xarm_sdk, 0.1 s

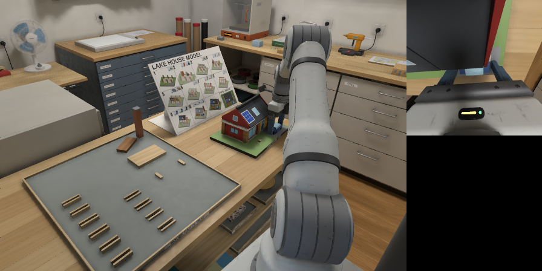R 473 -533 29, 1 1 -100, 16 -99 -1, 80. Base. Camera -56 345 585, 63 -57 -52, -67 -74 1
arm.set_servo_cartesian([472.8, -532.5, 29.1, -179.4, -0.8, 9.1])
arm.set_gripper_position(620)
base.move(0.0, 0.0, 0.0)

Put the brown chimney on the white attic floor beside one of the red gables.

arm.set_servo_cartesian([472.9, -532.6, 34.6, -179.4, -0.8, 9.2])
